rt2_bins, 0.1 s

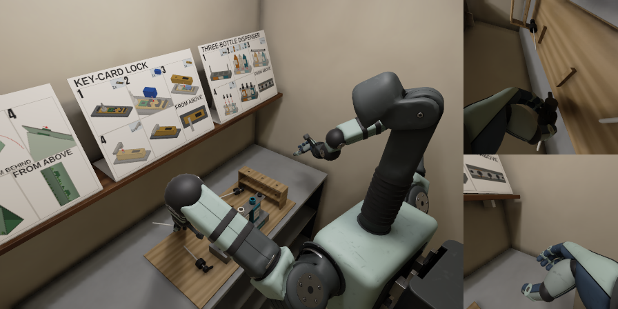R 526 -299 229, 71 28 -64, 38 -93 1, 46, tips 13 10 104, 17 69 105, 4 68 105, -10 69 102. L 591 260 72, 33 37 -87, -69 72 5, 27, tips 13 -19 104, 20 -58 105, 5 -58 105, -8 -36 47. Base. Camera -100 490 866, 68 -48 -56, -58 -82 -1

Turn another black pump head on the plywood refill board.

0 128 128 128 128 128 128 111 128 128 128 128 128 128 128 128 128 128 128 128 128 128 119 128 127 122 216 128 128 128 128 128 128 128 128 128 128 128 128 128 128 128
